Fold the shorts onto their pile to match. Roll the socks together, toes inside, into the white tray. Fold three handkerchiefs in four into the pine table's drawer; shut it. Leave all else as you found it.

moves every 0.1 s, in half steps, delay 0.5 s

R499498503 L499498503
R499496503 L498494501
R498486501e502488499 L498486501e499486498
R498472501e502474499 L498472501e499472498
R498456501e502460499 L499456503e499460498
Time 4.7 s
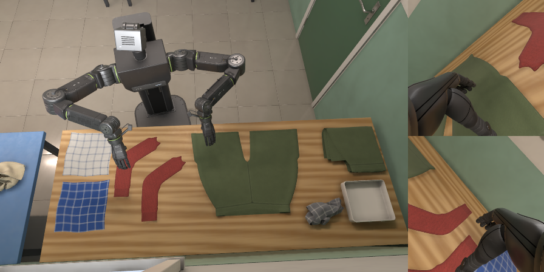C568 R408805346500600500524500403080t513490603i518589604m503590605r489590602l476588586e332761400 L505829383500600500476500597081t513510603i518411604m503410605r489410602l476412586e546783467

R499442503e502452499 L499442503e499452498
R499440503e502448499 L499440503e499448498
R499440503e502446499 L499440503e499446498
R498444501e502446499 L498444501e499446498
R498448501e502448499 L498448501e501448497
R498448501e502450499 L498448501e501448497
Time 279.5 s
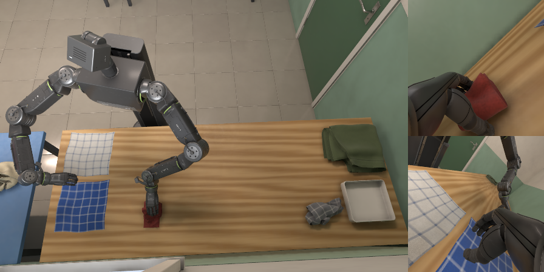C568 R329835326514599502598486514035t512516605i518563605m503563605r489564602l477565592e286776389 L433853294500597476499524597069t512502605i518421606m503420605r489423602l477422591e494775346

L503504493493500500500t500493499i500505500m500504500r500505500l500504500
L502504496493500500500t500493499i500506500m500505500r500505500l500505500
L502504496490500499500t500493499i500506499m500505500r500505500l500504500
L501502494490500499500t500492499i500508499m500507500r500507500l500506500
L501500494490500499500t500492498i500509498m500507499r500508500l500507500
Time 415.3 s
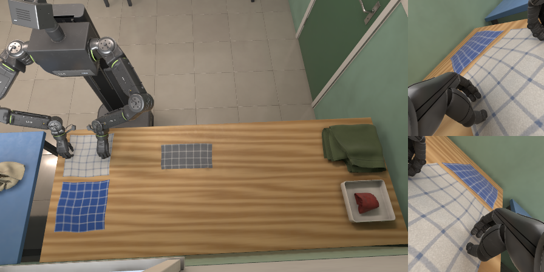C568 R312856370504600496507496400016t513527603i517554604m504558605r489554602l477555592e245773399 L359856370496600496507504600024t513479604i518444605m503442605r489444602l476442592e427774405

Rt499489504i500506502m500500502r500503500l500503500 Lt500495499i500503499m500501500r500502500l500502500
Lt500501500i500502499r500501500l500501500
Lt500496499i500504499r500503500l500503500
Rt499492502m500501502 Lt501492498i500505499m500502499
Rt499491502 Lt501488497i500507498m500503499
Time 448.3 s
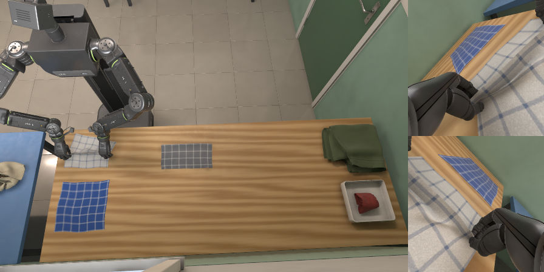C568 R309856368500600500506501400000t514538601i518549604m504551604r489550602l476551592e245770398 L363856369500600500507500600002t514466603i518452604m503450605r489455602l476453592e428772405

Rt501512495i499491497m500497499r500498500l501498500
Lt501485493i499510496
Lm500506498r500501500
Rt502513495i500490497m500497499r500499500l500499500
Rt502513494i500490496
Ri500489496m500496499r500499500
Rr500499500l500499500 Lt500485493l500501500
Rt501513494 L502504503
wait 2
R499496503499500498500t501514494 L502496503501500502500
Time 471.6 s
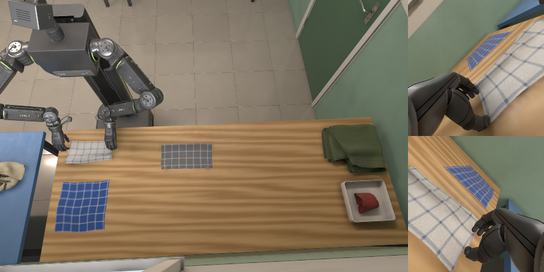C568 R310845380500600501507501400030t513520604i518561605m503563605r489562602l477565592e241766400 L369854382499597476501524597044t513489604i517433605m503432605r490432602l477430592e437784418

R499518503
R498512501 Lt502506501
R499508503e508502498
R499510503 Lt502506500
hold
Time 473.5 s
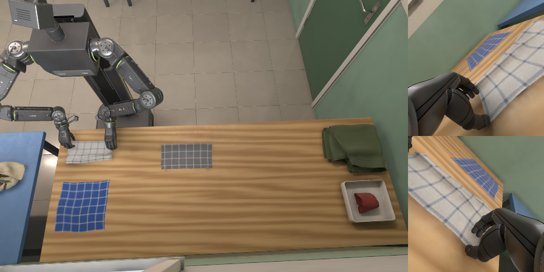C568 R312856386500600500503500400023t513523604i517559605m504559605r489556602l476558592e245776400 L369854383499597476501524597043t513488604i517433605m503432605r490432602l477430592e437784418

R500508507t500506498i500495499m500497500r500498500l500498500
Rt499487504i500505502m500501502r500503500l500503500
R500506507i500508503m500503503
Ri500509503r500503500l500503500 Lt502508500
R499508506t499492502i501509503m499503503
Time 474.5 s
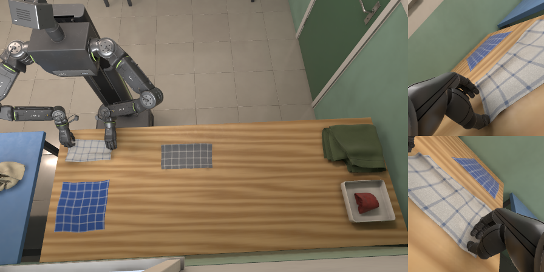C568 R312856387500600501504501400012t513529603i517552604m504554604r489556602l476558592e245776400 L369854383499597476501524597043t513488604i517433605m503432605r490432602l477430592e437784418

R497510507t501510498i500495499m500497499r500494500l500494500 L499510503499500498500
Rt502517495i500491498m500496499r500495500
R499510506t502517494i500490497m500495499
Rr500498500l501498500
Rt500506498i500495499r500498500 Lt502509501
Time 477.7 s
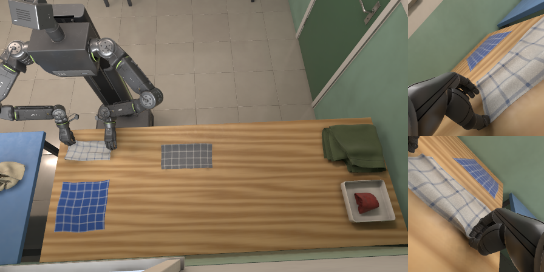C568 R312856388500600500504500400000t513536603i517547604m503548604r489545602l477547592e245777400 L369854382500597476501524597044t513489604i517433605m503432605r490432602l477430592e437784417

Ri500493497
Ri500492497
R498502501m500497499 L499506503t500504500m500501500
R498494501 L502498503501500502500r500501500l500501500
R500486500r500499500 L504488502503500505500t500501500i500501500r500503500l500503500
R500474500l500499500 L506474501505500509500t500495500i500504500m500502500r500506500l500506500
R500464500t502513494e497476495 L507464500506502510500t500499500i500501500m500501500r500503500l500502500
R500458500 L509458499506500510500t500496500i500502500m500502500r500502500l500502500
R501454497498500501500 L510458501507500512500t499500500i501500500r500502500
R501450494498498501500e494466494 L512458497507502519500t500499500r500499500l500499500
R504444491497498499500e501456490 L516460495507504526500i500501500r500499500l500499500
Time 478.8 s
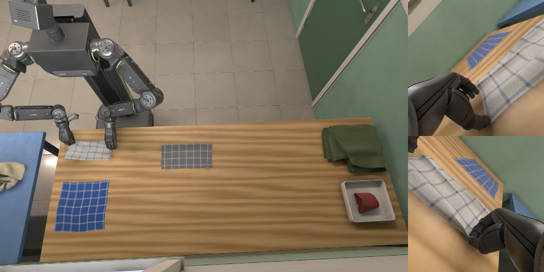C568 R312855388500600500504500400000t513537603i518547605m503547604r489544602l477546592e244776400 L369854382499597477501523597045t513490604i517433605m503433605r490433602l477431592e438783418

R506434487497498499500e497442488 L521462492507504534500t500494500i500503500m500502500
R507422481496498500500e500434488 L524462490508504535500t500499500i500501500m500501500r500501500l500501500
R509412476496498500500e498422489 L528462485506502536500t500491499i500505499m500503499r500501500
R508406471496498500500 L529462482506502536500t500501500i500501500m500501500
R509402469497496499500e513386494 L527462479506502536500t500501500m500502500r500501500l500501500
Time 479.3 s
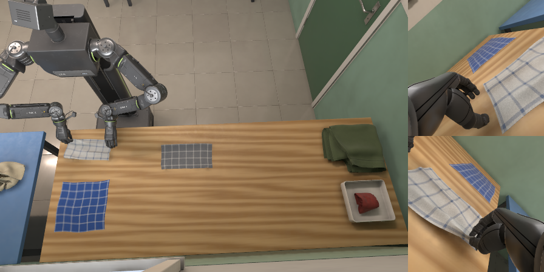C568 R312846388500600500504500400000t512537603i518547605m503546604r489543602l477545592e243771400 L370846382490598482499518598039t512486604i518435605m503435605r490437602l477435592e444777421

R510400466497498499500e512386500 L526462477507504534500t500502500l500502500
R511400465496498500500e515384505 L521462477507504534500r500502500
R512404467e515398512 L517460478507504534500l500502500
R513408464498498501500e512412516 L511460479505504535500t500494499i500504499m500502499
R515410463498496501500e504428518 L506460480505504535500t500501500i500501500m500501500r500501500
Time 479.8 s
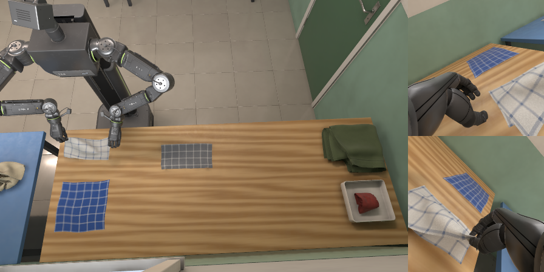C568 R313830383500600497506497400000t512537603i518547605m503546604r489543602l477545592e243757398 L375837380466593487498513599030t513481604i518439605m503437605r490437602l477435592e454769433

R515410460497496499500e503444520 L501460478505504535500t500493499i500504499m500502499
R519410458497496499500e504450518 L497458476506504536500t500502501i500499501m500499501l500501500
R519410455497496499500e508454516 L493456476506506536500t500494500i500503500m500501500
R522410456497496499500 L490456476504506537500t500503501i500499501m500499501r500501500
R522412456496496500500 L490456476503506536500t500502500m500501500
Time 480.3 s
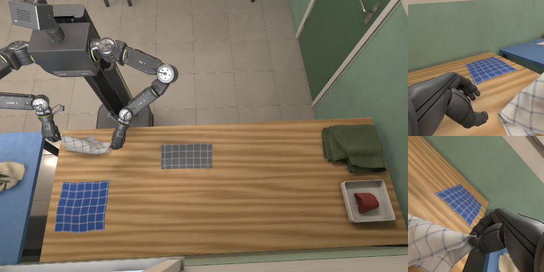C568 R316810375500600495507495400000t512537603i518547605m503546604r489543602l477545592e245734399 L378829375444582493498507600031t513482604i518439605m503439605r490438602l476437592e459764441

R522418456 L488460477505506535500t500503500i500499500m500501500
R520424460497496499500 L489462479504504530500t500501500
R517432463 L489466483505504527500l500501500
R513444471497498499500e515480505 L492472486502504522500i500501500m500501500r500501500
R511458479e514482503 L492478491502502518500
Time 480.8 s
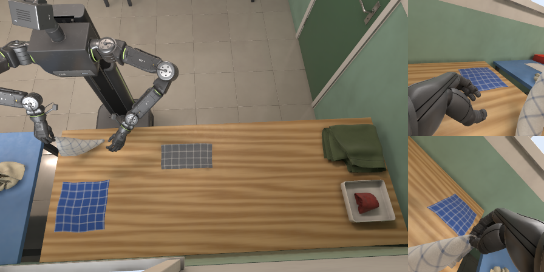C568 R320791366500600493510493401000t512537603i518547605m503546604r489543602l477545592e246723403 L377820370424565499501503600025t513478604i518442605m503440605r490439602l476438592e459761441

R507474489 L496486493
R502488496
R498496501499500498500 L498498501501500502500
R497498502
hold
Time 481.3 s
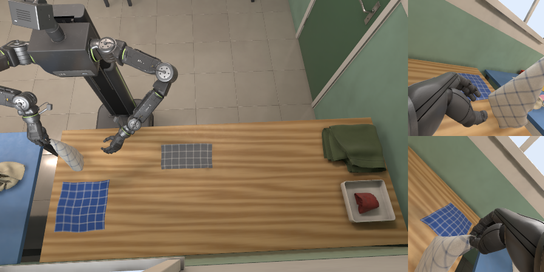C568 R325774357500600492512492401000t512537603i518547605m503546604r489543602l477545592e250717404 L375811365411545504504501600027t513481604i518441605m503441605r490440602l476439592e458761438

hold
hold
hold
R497500502 L497498502
hold
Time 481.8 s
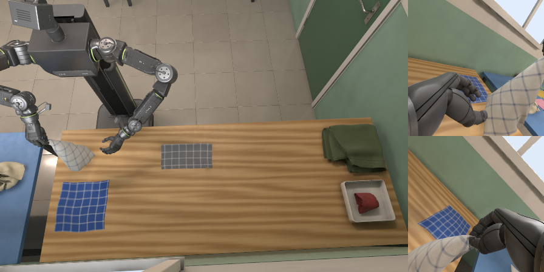C568 R326772355501600491512491401000t512537603i518547605m503546604r489543602l477545592e250716404 L374810364409542504504500600027t513481604i518442605m503441605r490441602l476439592e458761438

hold
hold
hold
hold
hold
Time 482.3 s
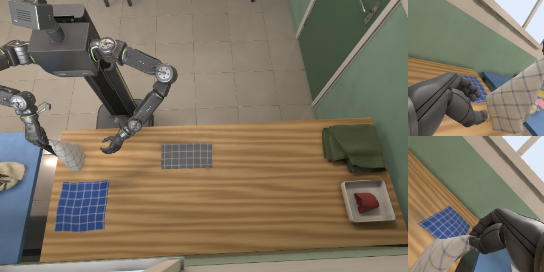C568 R326772355501600491512491401000t512537603i518547605m503546604r489543602l477545592e250716404 L374810364409542504504500600027t513481604i518442605m503441605r490441602l476439592e458761438

hold
hold
hold
hold
hold
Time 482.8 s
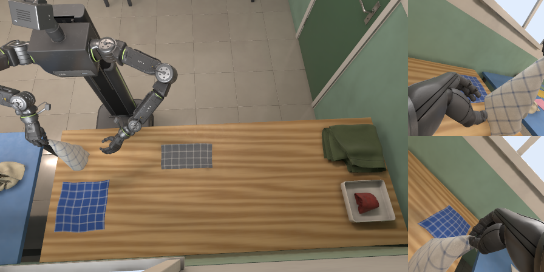C568 R326772355501600491512491401000t512537603i518547605m503546604r489543602l477545592e250716405 L374810364409542504505500600027t513481604i518442605m503441605r490441602l476439592e458761438

hold
hold
hold
hold
hold
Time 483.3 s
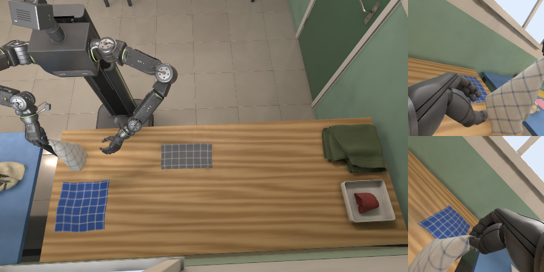C568 R326772355501600491512491401000t512537603i518547605m503546604r489543602l477545592e250716405 L374810364409542504505500600027t513481604i518442605m503441605r490441602l476439592e458761438

hold
hold
hold
hold
hold
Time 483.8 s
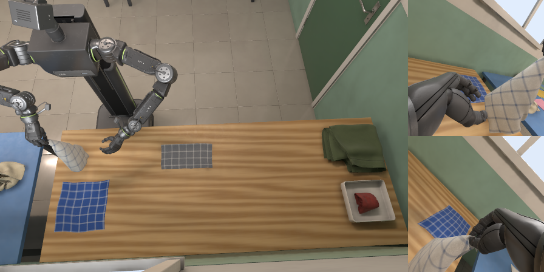C568 R326772355501600491512491401000t512537603i518547605m503546604r489543602l477545592e250716405 L374810364409542504505500600027t513481604i518442605m503441605r490441602l476439592e458761438

hold
hold
hold
hold
hold
R498498501500492500500
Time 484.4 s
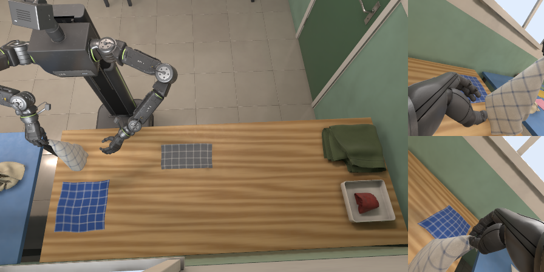C568 R326772355501600491512491401000t512537603i518547605m503546604r489543602l477545592e250716405 L374810364409542504505500600027t513481604i518442605m503441605r490441602l476439592e458761438

R498498501500484500500
R498498504500476500500
R498498504500472500500
R498498504500468500500
R498500504499464498500
R497500502499460498500
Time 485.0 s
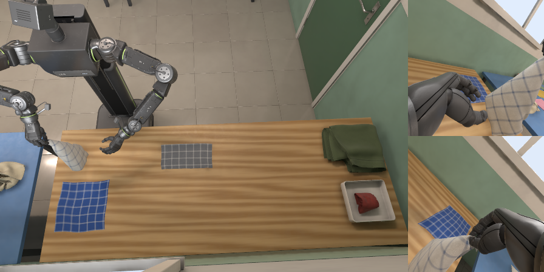C568 R326772355501600491515491401000t512537603i518547605m503546604r489543602l477545592e250716405 L374810364409542504505500600027t513481604i518442605m503441605r490441602l476439592e458761438

R498498504499458498500e473516510
R497498502500458500500
R498498504500456500500
R498498504500454500500
R498498504500452500500
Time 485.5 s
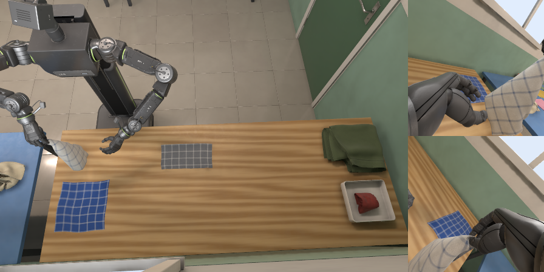C568 R326772356503600492536491407000t512538603i518547605m503546604r489543602l477545592e245719406 L374810364409542504505500600027t513481604i518442605m503441605r490441602l476439592e458761438

R497498502500452500500 L498500501
R497498502500450500500m501498499
R499498503499450498500
R499498503499450498500
R499498503500452500500t502512495
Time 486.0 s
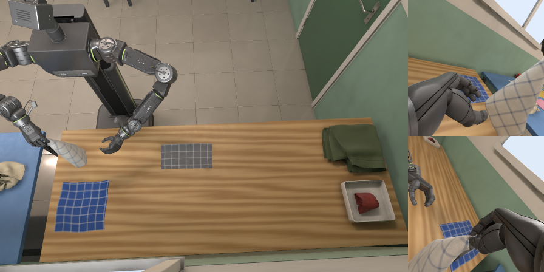C568 R325772356505600493564491424000t512538603i518547605m503546604r489543602l477545592e240723407 L374810364409542504504500600027t513481604i518442605m503441605r490441602l476439592e458761438

R498498504500452500500
R498498504500454500500e509524485
R498498504500456500500
R499498503500458500500i499491497
R499498503500460500500
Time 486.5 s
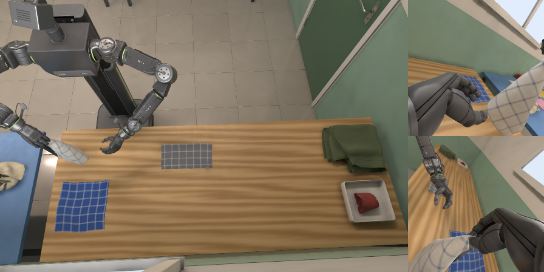C568 R325772356507600495587491451000t513538602i518547605m504546604r489543602l477545592e237730406 L374810364409542504504500600027t513481604i518442605m503441605r490441602l476439592e458761438

R499498503500462500500
R499498503500464500500m500497499
R499500503500468500500
R499500503500472500500
R499498503500478500500
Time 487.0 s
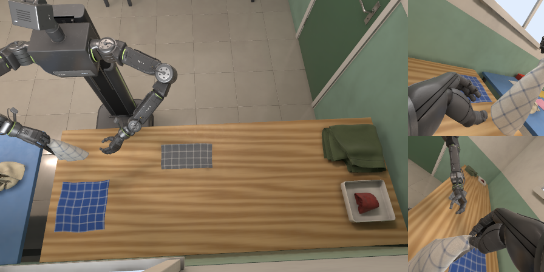C568 R325772356508600498598492482000t513538603i518547605m504547604r489543602l477545592e238736403 L374810364409542504504500600027t513481604i518442605m503441605r490441602l476439592e458761438

R499498503500482500500
hold
R498498504500494500500
hold
hold
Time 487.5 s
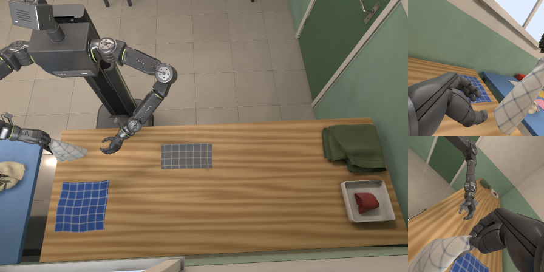C568 R325772356508600500599492506000t513538603i518547605m503547604r489543602l477545592e242740400 L374810364409542504504500600027t513481604i518442605m503441605r490441602l476439592e458761438

hold
R512500497500498500500 L501504506499500494500i500499500
R525500491500496500500 L506510510498498489500m500499500r500499500
R538502486500492500500e543494478 L511516514498498485500
R548502482500490500500e554496474 L515518517496496482500t500501500l501499500
R555502478500490500500 L516522518496496479500
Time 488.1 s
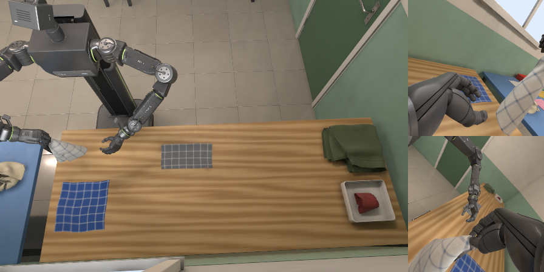C568 R325771357508600501599492513000t513538603i518547605m503547604r489543602l477545592e243741398 L374810364409542504504500600027t513481604i518442605m503441605r490441602l476439592e458761438

R559500478500490500500 L515524521495496477500i500499500r500499500
R561500477499488498500 L515526521496496474500
R561502477497488499500 L516528523495496473500m500499500
R562502478497486499500 L516528523496494470500
R558502480498486501500 L516528523496494470500t500501500i500499500l500499500
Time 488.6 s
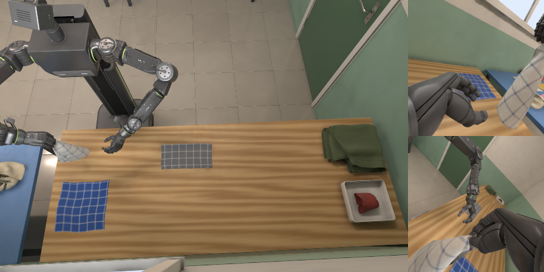C568 R333772353508600502598492518000t513538603i518547605m503547604r489543602l477545592e252740394 L377814367414552501503502600028t512481604i518441605m503440605r490440602l477438592e459760440

R553502486500486500500 L516528523494494468500
R546504491500486500500 L514528522494496468500
R537506496497488499500 L514528522493496466500
R532506499498490501500e549496500 L514528522495498465500
R528508504497494502500r500499500e539494499 L512530523493500462500
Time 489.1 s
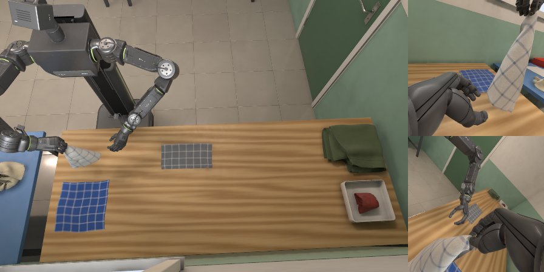C568 R345772348508600502596492526000t513538603i518547605m503547604r489543602l477545592e265741390 L381820370425566497500504600029t512481604i518440605m503439605r490439602l477438592e460760443

R526508505498496504500 L512530523494500459500
R524512504498496504500 L512530523493500458500e492498479
R518514503 L510528520493500458500e494500478
R511518503497498502500 L506522517493502462500e491498475
R503522505 L502518515496502470500e493506481
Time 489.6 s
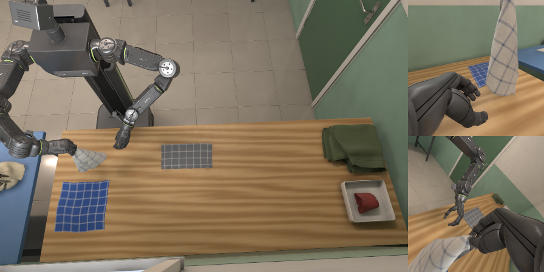C568 R355774346507600503593492535000t513538603i518547605m503547604r489543602l477545592e281742388 L385827375445583492498509600031t512482604i518439605m503439605r490439602l477437592e461760445

R493526511498500504500 L501512513498502478500e496502486
R485530518 L500508512499502484500
R476536526499502503500 L502506511500502488500
R471542532499502503500 L501506509499504491500
R462546538499502503500 L501506509499502491500
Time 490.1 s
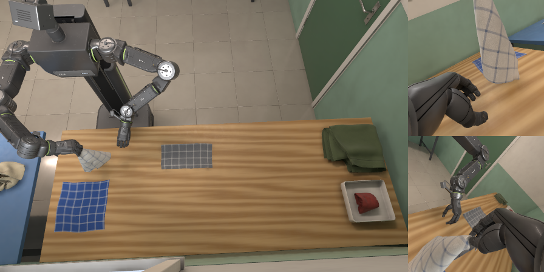C568 R359777347505600502593495537000t513538603i518547605m503547604r489542602l477545592e285742388 L388833378469594488502513599031t512482604i518439605m503439605r490439602l477437592e460761443

R460546541499502503500 L500506507499502491500
R458548542499502503500 L500504507499502491500
R460548541499502503500 L499502506499502491500
R461546540499504503500 L497500507499502494500
R465544538499506503500 L497500507499502494500
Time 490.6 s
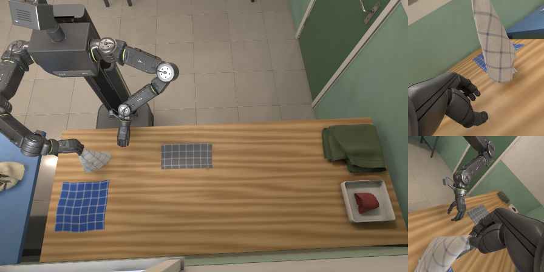C568 R356785351502600501593498536000t513538603i518547605m503547604r489542602l477545592e279745387 L389835380479597488505514599031t512482604i518439605m503439605r490439602l477437592e459761441

R465544538501508502500e453508512
R464544536500512500500 L499498506500500496500
R464544536502514499500 L498498504500500496500
R462546538500514500500 L498498504
R462546538502514499500 L498498504500500496500
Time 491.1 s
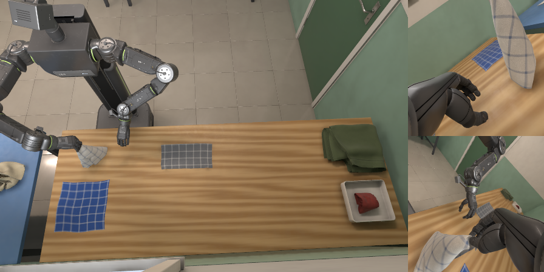C568 R347796359500600499594500534000t513538603i518547605m503547604r489542602l477545592e263749389 L389836381484598487507514599031t512482604i518439605m503439605r490439602l477437592e458762440

R464544536500514500500 L499500506
R465542535500512500500
R466540533500512500500 L499500506501500497500
R468538532500512500500
R472534527502510499500i499491496e471506513 L498498504500500496500
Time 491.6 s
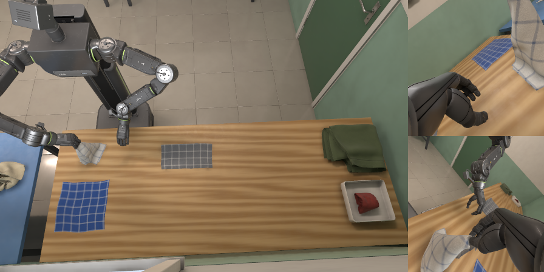C568 R340805366500600499597500526000t513538603i518547605m503547604r489542602l477545592e255751392 L389836382487598487508514599031t512482604i518439605m503439605r490439602l477437592e458762439

R477528524502508499500
R481520519500506500500
R488514515501504502500t502512495
hold
hold
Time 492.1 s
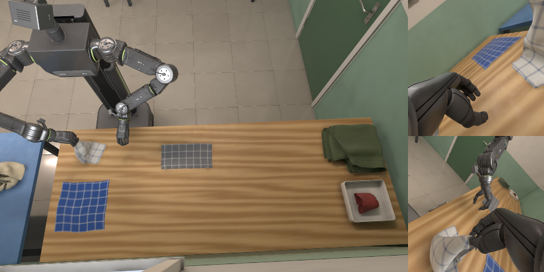C568 R333814373500600499599500516000t513538603i518547605m503547604r489542602l477545592e244754397 L389836382489599487508514599031t512482604i518439605m503439605r490439602l477437592e458762439

hold
hold
hold
hold
L496498500500504500500r500499500
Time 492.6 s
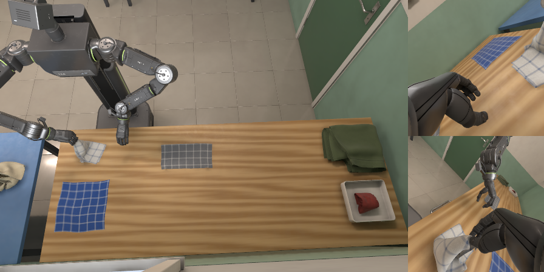C568 R330817375500600500599500513000t513539603i517547605m503547604r489542602l477545592e242754398 L389836383490599487508514599031t512482604i518439605m503439605r490439602l477437592e458762438

L492498498500510500500
L487500494499514498500
L486500492499516498500m500499500
L483500492499518498500
L483498492502520499500
L482500490502520499500
L481500488502522499500t500501500l500499500e494500487
L479500489499524498500
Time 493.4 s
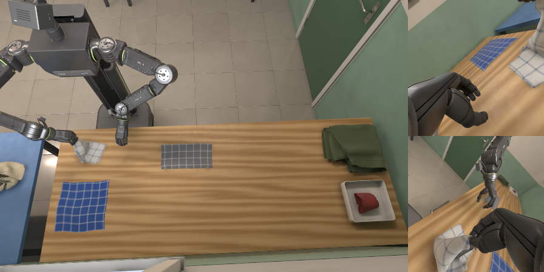C568 R330817375500600500599500513000t513539603i517547605m503547604r489542602l477545592e242754398 L388836382490599488515514598031t512482604i518439605m503439605r490438602l477437592e457762437

L478500488499524498500
L478500488501524497500
L478500488501526497500
L477500486501526497500
L477500486502526499500
